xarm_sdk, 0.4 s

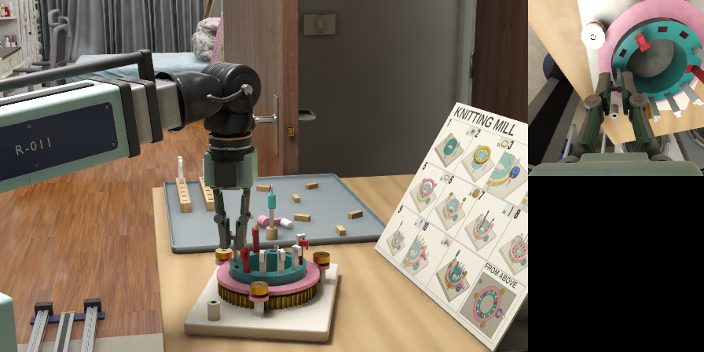R 540 -86 103, 0 0 -100, 55 -84 0, 12. Base. Camera -260 -863 479, 72 64 -24, 66 -75 -1
arm.set_servo_cartesian([540.5, -85.8, 103.1, 179.8, -0.1, 33.0])
arm.set_gripper_position(103)
base.move(0.0, 0.0, 0.0)

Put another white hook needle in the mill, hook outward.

arm.set_servo_cartesian([540.5, -85.8, 101.4, 179.7, -0.1, 33.0])
arm.set_gripper_position(236)
base.move(0.0, 0.1, 0.0)
